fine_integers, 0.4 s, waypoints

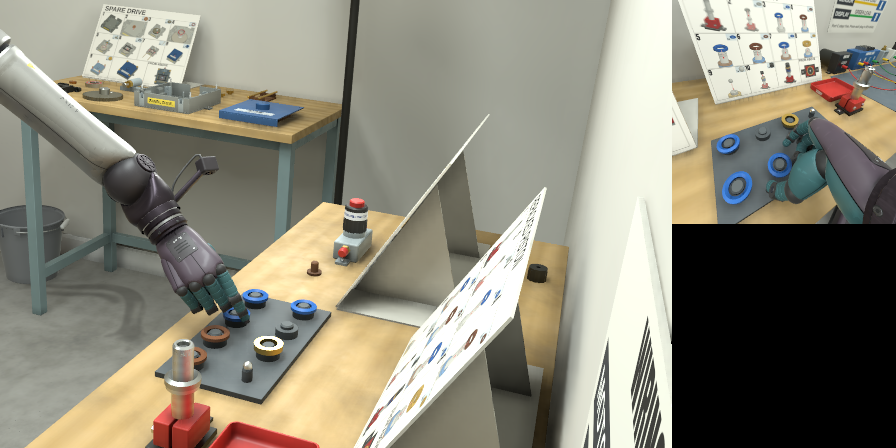R 571 -146 38, 51 -19 -84, -33 -94 2, 38, tips 15 10 124, 15 83 125, 6 44 74, -10 40 66, -21 39 60. Base. Camera -58 -939 536, 68 65 -34, 71 -70 8
57130,-14634,3826,28724,-4745,8382,3803,1536,1033,12441,1518,8299,12548,635,4372,7381,-983,4039,6587,-2096,3904,5982,0,0,0

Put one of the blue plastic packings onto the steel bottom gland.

57168,-14654,3000,28724,-4750,8381,2933,1524,1578,12440,1525,7468,12548,637,4413,7311,-988,4042,6579,-2142,3909,5900,0,5,0
